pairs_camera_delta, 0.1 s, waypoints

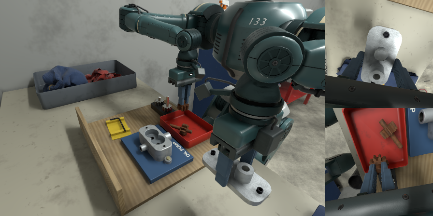R 77 -27 663, -2 86 51, -83 27 -49, 11. L 132 113 336, -1 86 51, 83 -28 48, 58. Base. Camera 432, 1 -86 -51

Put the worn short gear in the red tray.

R: position x=+8 y=+13 z=+19 rotation rx=+0.0 ry=+0.7 rz=-0.5 grip=-11 | L: position x=+0 y=+0 z=+0 rotation rx=+0.2 ry=-0.2 rz=+0.3 grip=-10 | base forward=+0 left=+0 turn_left=+0.0
